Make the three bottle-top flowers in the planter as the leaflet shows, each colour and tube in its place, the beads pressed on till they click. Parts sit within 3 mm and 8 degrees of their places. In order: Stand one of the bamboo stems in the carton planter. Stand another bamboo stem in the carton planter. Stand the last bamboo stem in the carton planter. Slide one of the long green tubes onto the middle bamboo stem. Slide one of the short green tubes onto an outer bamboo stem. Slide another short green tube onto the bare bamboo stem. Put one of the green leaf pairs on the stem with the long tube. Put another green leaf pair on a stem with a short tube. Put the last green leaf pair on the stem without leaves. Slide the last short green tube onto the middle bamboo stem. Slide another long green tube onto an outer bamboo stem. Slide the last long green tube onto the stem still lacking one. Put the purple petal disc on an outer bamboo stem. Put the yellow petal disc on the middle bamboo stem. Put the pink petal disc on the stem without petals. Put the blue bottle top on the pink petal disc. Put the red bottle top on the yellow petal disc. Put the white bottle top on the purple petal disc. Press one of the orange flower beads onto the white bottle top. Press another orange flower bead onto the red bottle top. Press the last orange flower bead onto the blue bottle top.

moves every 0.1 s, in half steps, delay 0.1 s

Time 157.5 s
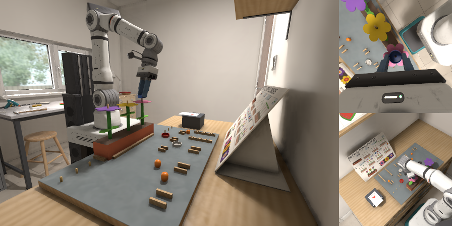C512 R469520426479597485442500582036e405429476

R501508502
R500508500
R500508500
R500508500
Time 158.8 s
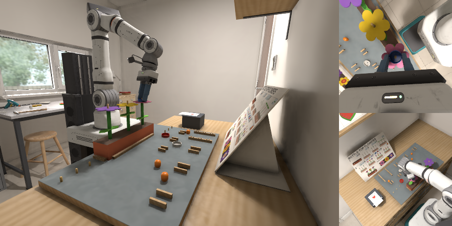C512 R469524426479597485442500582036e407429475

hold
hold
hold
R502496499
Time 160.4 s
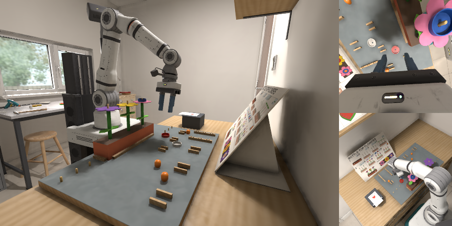C512 R496539424489599488427500568049e429432464

R500584500503492495500
R500562500501494498500
R500538500
R500520500
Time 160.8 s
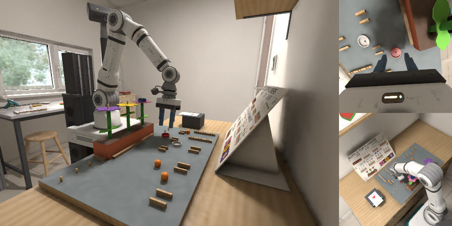C512 R497555424491599489423501564049e439434460

R498508501
R500502500
hold
hold
R500516500
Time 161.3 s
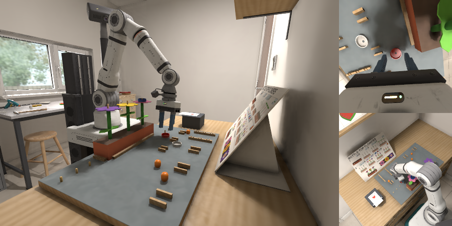C512 R497557424492599488423501564049e440435459

R500532500
R500538500
R500532500
R498522501
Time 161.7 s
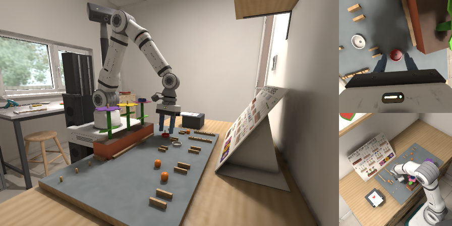C512 R497562424491599488423501564049e444437457

R498514501
hold
hold
R500498500500500500482
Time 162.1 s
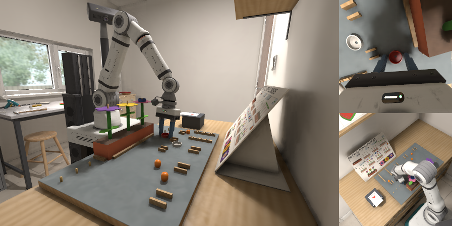C512 R496565424491599488423501564049e446438456

hold
hold
hold
hold
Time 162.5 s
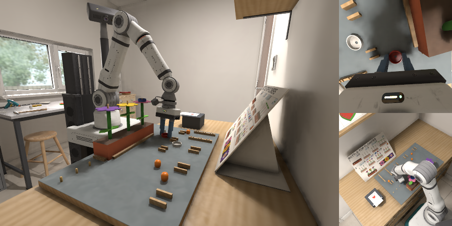C512 R496565424491599488423501564036e446437456

R500500500
R500500500500500500493
R500500500500500500504
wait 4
R500474500
R500444500
R498412499
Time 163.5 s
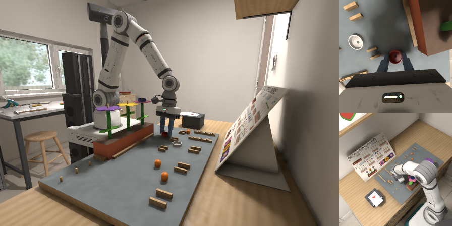C512 R497562424492599488423501564036e445437457

R493396498
R489388493
R483388491
R475390486
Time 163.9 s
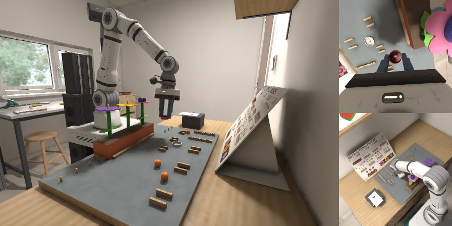C512 R495540423492599488423501564036e431432463

R465392481
R453400474
R443408469
R430420462
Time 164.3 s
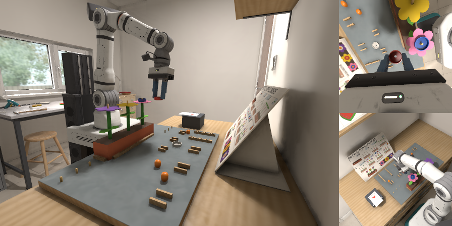C512 R487519419492599489423501564036e418430469

R421434457
R410452449
R408472448
R416508454
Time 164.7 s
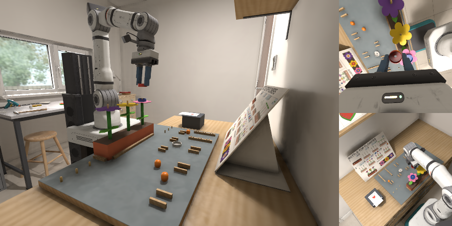C512 R470506409492599489423501564036e407429475

R433542463
R462558476
R485558490
R499542498
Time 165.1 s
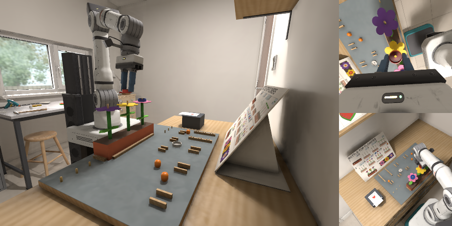C512 R458514403491599489423501564036e406429478

R502524499
R500510500
hold
hold
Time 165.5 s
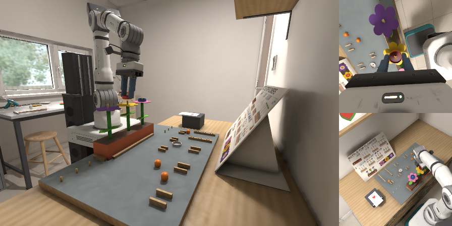C512 R458519403491599488423501564036e407429476

hold
R500502500
R501506502
R501510502
R500510500
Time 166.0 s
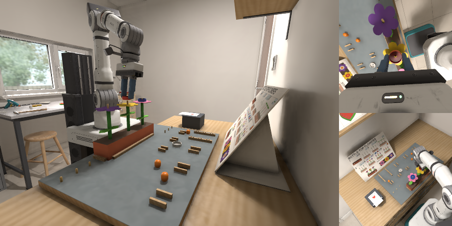C512 R458519403491599488423501564036e407429476

R500510500
R500510500
R500510500
R500510500
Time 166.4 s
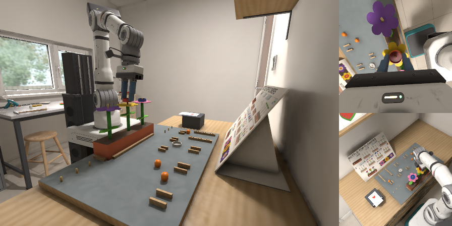C512 R458521403491599488423501564036e408429476

R500510500
R501510502
R501508502
R500504500
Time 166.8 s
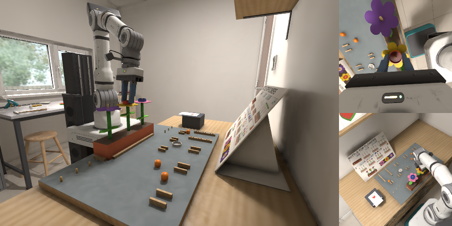C512 R458524403491599488423501564036e408429475

R500502500
hold
hold
R500500500500500500513
hold
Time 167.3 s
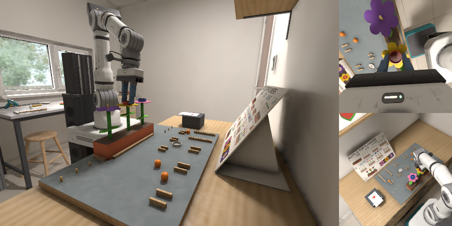C512 R458524403491599488423501564036e408429475

hold
hold
hold
hold
R502488499
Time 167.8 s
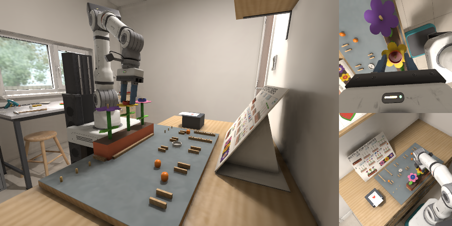C512 R458524403491599488423501564049e408429475

R504470499
R526464496502498499500
R563474494501494498500
R595490489503492497503
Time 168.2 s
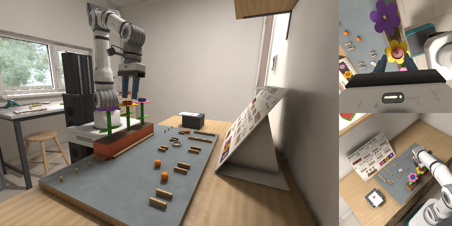C512 R462519403492599489423501563049e408429475

R609500487505490496500
R611510486505490496500
R611522488505490496500
R605538490507488496500
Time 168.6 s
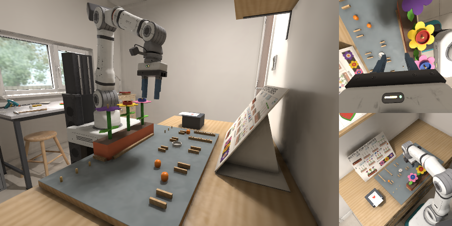C512 R484519401494599491418500558052e420430465

R597556490507488494500
R583574490507488494500
R565588493505486494500
R545598497505486494500
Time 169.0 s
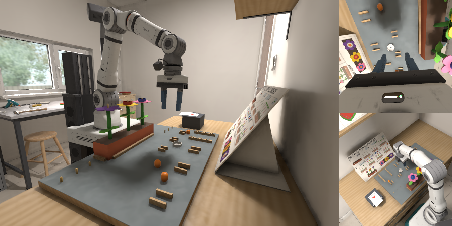C512 R503532399497600496414500550052e435435454

R527602498505490496500
R514592498505492496500
R504574499503494497500
R500550500
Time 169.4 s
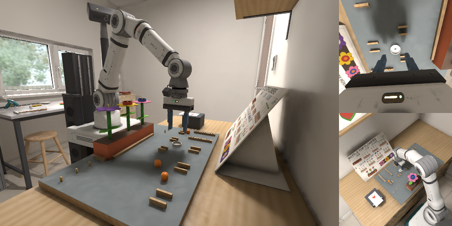C512 R509551398500600500410500544052e446440445

R499530502
R500514500
hold
hold
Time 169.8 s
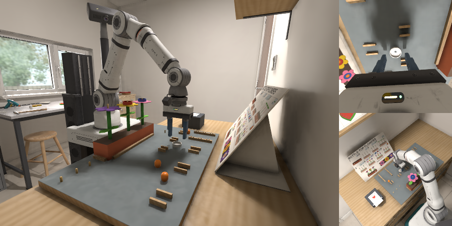C512 R508557398500600499410500543052e449442443

hold
R500516500
R500532500
R500538500
R500532500
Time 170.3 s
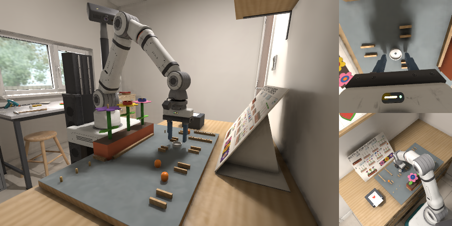C512 R509561398500600500410500543052e451443442

R498522501
R500512500
R500504500
hold
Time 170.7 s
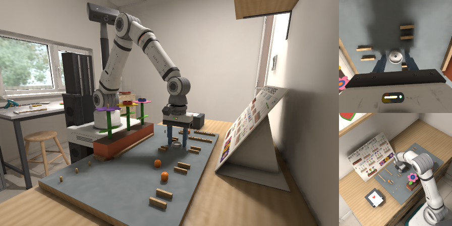C512 R509565398500600500410500543052e453445440

R500500500500500500480
hold
hold
hold
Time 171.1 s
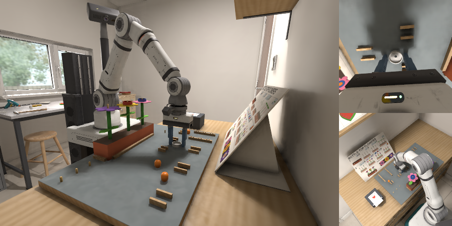C512 R509565398500600499410500543040e453445440

hold
R498500501500500500493
hold
hold
hold
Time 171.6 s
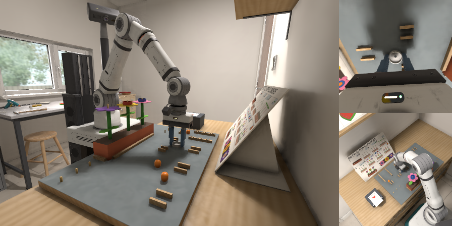C512 R508565398500600499410500543036e453445440

R500474500
R500444500500502500500
R496414499500506500500
R487400498500508500500
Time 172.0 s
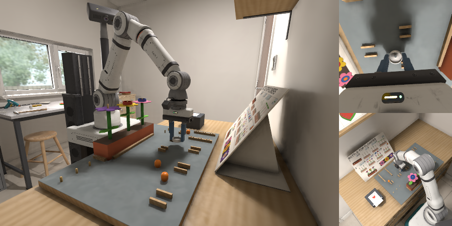C512 R508558398500600499410501544036e451443442

R475392493500510500500
R461396489500510500500
R445406483500510500500
R432416481501510502500
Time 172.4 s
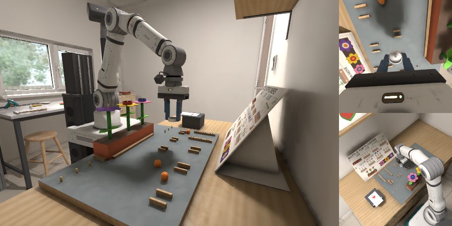C512 R502536397501600499414501550036e439437449

R416430477501512502500
R407444473501510502500
R400460471500510500500
R397470470500508500500
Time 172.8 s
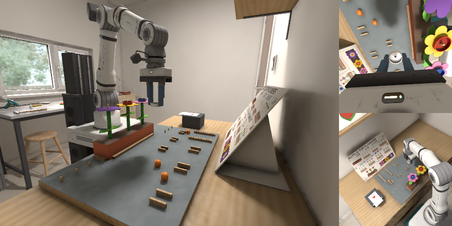C512 R484523391501600499418501557036e427432455

R395476468501508502500
R393480469501508502500
R395482470501508502500
R402486471499508502500
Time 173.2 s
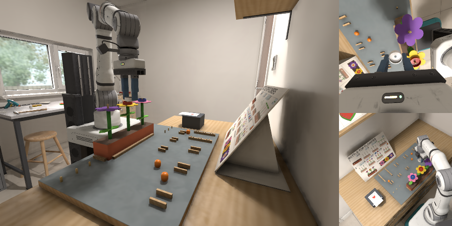C512 R463518385501600500421501562036e418430460

R422496475499506502500
R445508483501504502500
R472512491
R491514497
